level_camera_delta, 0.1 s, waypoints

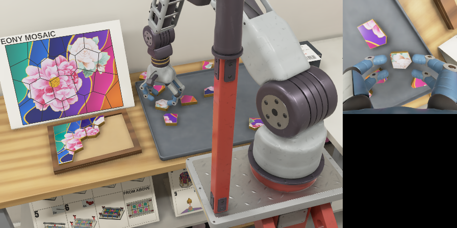R -62 867 1149, 0 100 0, -92 0 40, 49, tips 18 -32 132, 18 32 131, -18 33 132, -18 -33 132. Base. Camera 903, -2 63 78, 100 4 0

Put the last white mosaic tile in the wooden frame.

R500505500500500500499t500500500i500500500m500500500r500501499 B500500500
